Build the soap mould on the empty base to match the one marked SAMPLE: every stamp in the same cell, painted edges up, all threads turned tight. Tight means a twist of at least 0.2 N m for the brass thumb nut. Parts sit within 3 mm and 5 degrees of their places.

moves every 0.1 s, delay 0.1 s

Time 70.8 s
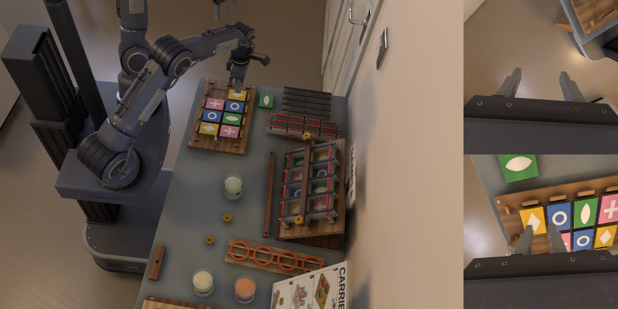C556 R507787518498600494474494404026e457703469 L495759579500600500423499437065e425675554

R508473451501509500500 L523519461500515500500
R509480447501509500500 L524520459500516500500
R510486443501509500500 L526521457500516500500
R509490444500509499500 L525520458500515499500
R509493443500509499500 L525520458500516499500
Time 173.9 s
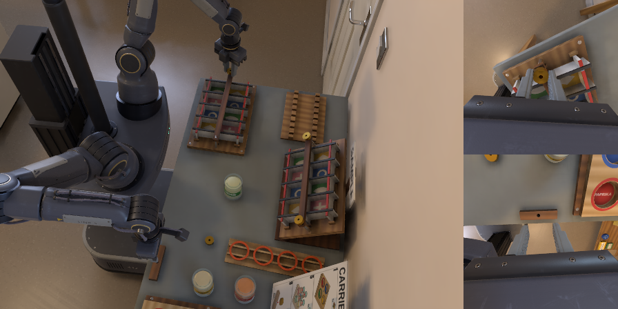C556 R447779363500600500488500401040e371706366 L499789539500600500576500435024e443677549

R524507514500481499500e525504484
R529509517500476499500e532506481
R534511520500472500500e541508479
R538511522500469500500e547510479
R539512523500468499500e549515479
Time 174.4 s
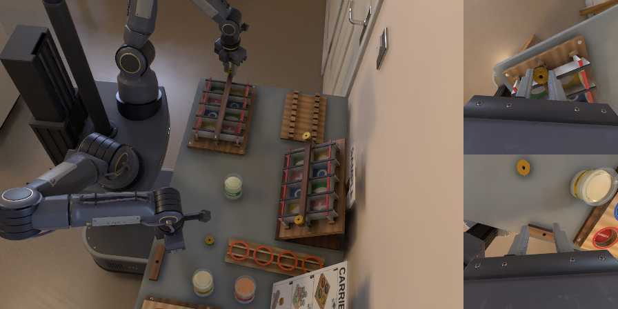C556 R462784371499600500528500404040e385708358 L499789539500600500576500435024e443677549

R537512522500469499500e548518482
R534515520500471500500e546521485
R530517518500473500500e541523487
R519517512500479499500e527519491
R510516507500485499500
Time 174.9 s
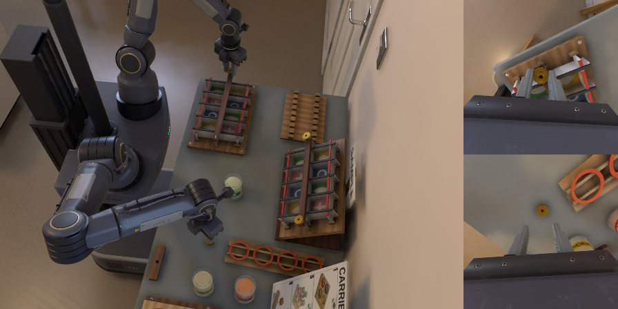C556 R480792381499600500573501432040e409718348 L499789539500600501576500435024e442677549

R503509502500492499500
hold
hold
R499499501
R499501501
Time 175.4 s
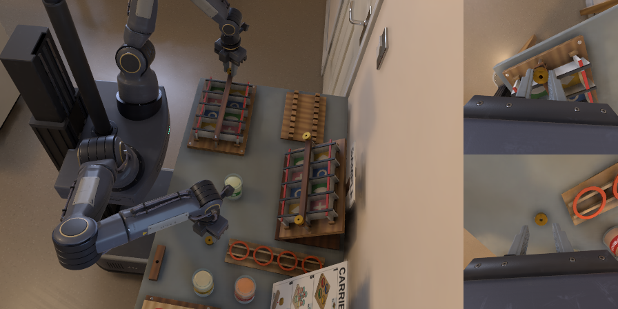C556 R482796382500600500580500439040e413722347 L499789539500600501576500435024e443677549

R499506500500501500500
R499513500
R500520500500501500500
R500524501500502500500
R499521500
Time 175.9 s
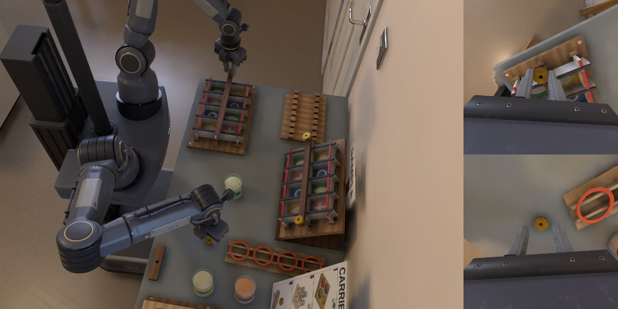C556 R482802382500600500579500438040e415724346 L499789539500600501576500435024e443677549

R499515501
R499508500
hold
R499500500
R499500501500500500460
hold
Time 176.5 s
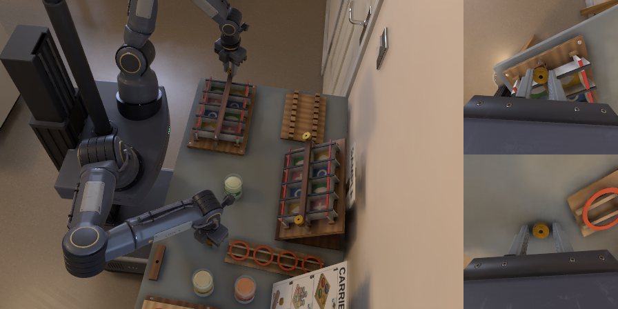C556 R482808382500600500578500437040e416728344 L499789539500600501576500435024e443677549

hold
R500499500
hold
hold
hold
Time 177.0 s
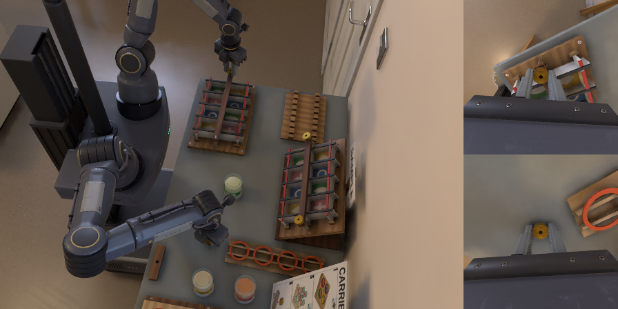C556 R482808382500600500578501437025e417728344 L499789539500600501576500435024e443677549

hold
R499489501
R499478500
R499464500
R498456501500499500500
R496449505500496500500e488476510
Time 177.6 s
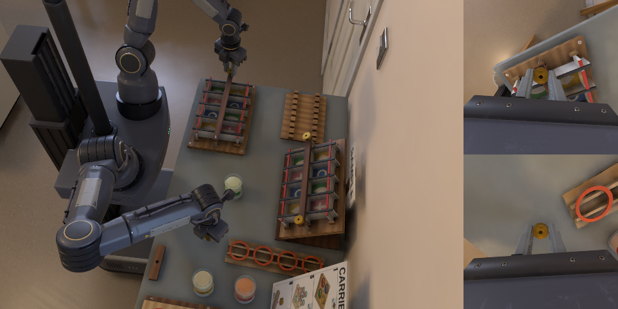C556 R482798382500600500578500437025e415723346 L499789539500600501576500435024e443677549

R491449511500492500500e488478510
R482455522500489500500e487479511
R475465532500489500500e487482510
R470475539500489501500e490486508
R469481542500489501500e495488507
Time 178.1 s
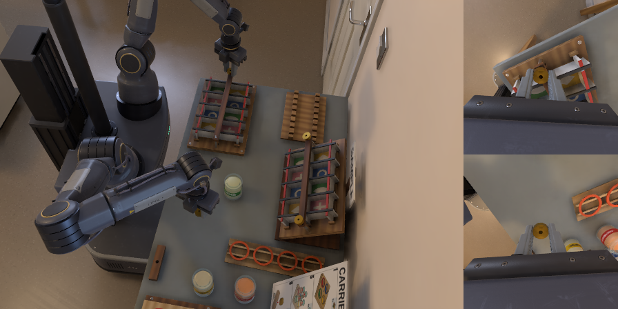C556 R474775392501600500587499451025e408712352 L499789539500600501576500435024e442677549

R470486546500488501500e501488507
R472489549501488500500e509488508
R477492551501488500500e518484512
R483494553501487501500e526478518
R491496555500486501500e528465534
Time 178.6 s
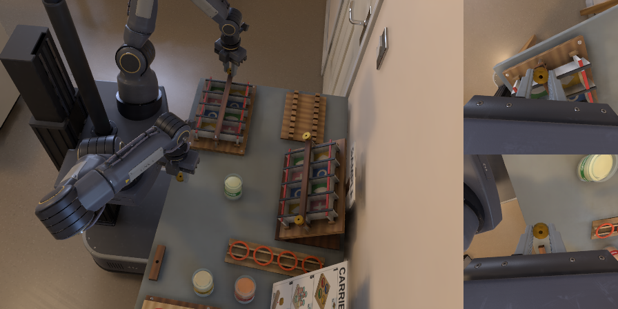C556 R461769417500600500596500471025e410704356 L499789539500600501576500435024e443677549

R498498553500487500500e517453550
R502499539501490500500e501455552
R504499521502495500500e488467542
R504496509502498499500e475473539
R503493507502498498500e458468558
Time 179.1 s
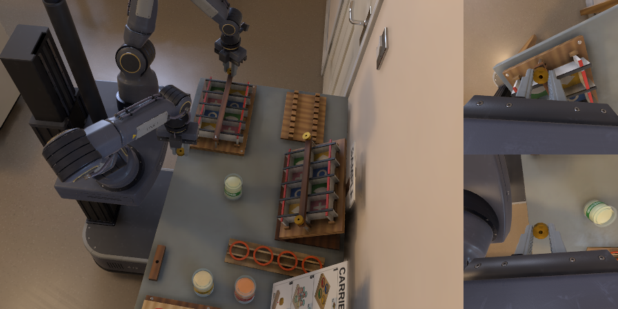C556 R461768436499600500599501487025e415684378 L499789539500600501576500435024e443677549

R503497509501498499500e457466583
R506504511499497500500e477475582
R507506511499497501500
R505502509500497500500
R504500509
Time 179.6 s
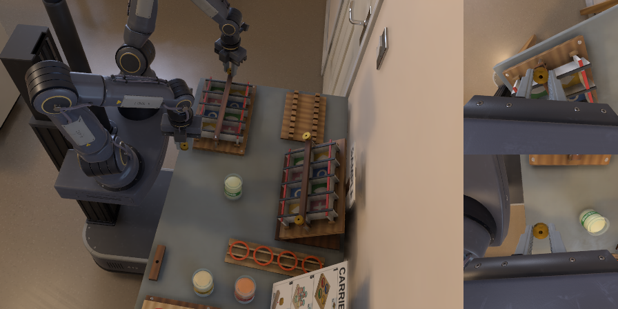C556 R464768441499600500600501491025e402671412 L499789539500600500576500435024e443677549

R504499509500498500500
R506499511500497500500
R515501522500493500500
R527504535501490500500
R535508541500489500500e531505556
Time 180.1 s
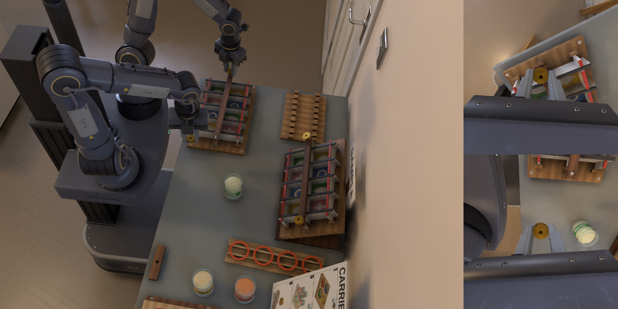C556 R469769450499600500600501500025e405670424 L499789539500600500576500435024e443677549

R536513539501489499500e534510551
R531521533501489499500
R524527524501490499500
R515526513501492499500
R506522505
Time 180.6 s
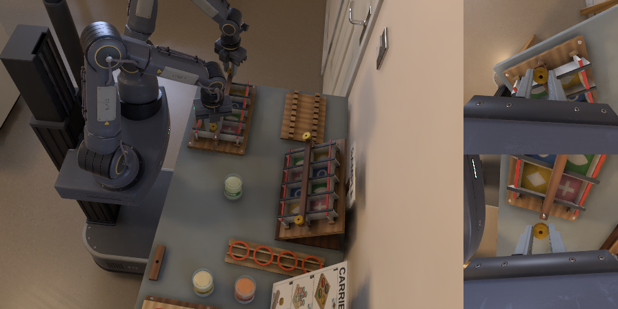C556 R485779467499600500598501519025e423675448 L499789539500600500576500435024e443677549

R500512500500498500500
R499504500500499500500
R499499499
hold
R499500499
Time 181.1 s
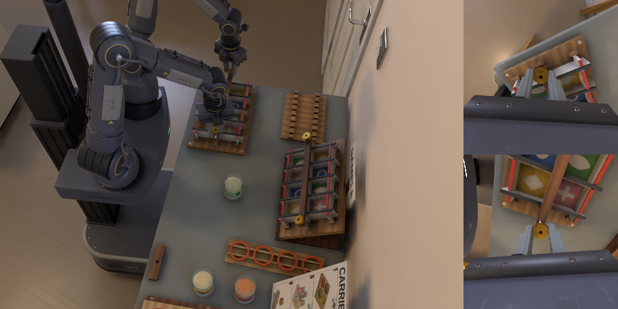C556 R486784467500600500598500522025e427677450 L499789539500600500576500435024e443677549

R499505499
R499509499
R499510499
R499509500
R499507500
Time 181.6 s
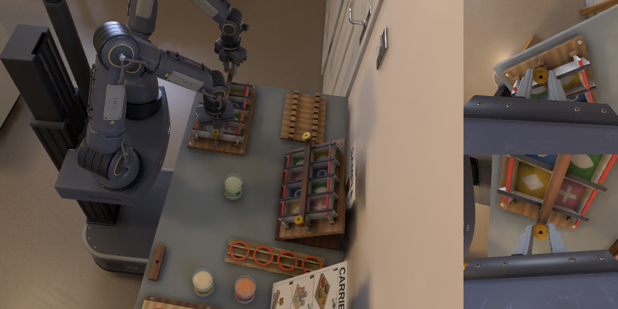C556 R486787467499600500598500522025e429677451 L499789539500600500576500435024e443677549

R499505499
R499503499
hold
hold
R499500500500523500500e493504514 L500501500499519500500
